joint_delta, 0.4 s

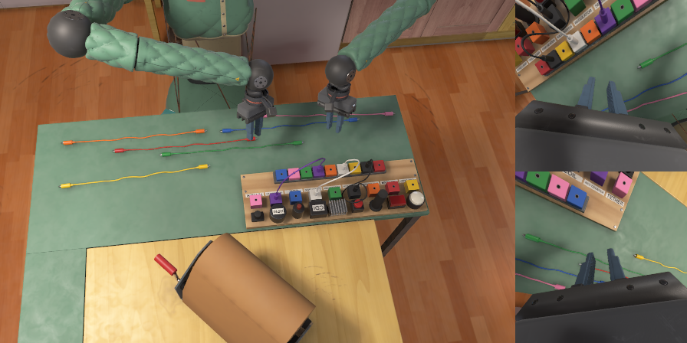R joints 117 16 -109 110 88 -76 56, 699 103 135, 37 -8 -92, 54 -79 29, 23. L joints 124 68 -121 124 84 -72 12, 689 363 118, 34 0 -94, -65 -72 -24, 23. Torso joints 538. Base. Camera 1468 -5 1451, -43 7 -90, 11 99 2

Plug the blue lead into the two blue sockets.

R490476485483611405285500 L494473486497508341349500 T501 B500500500
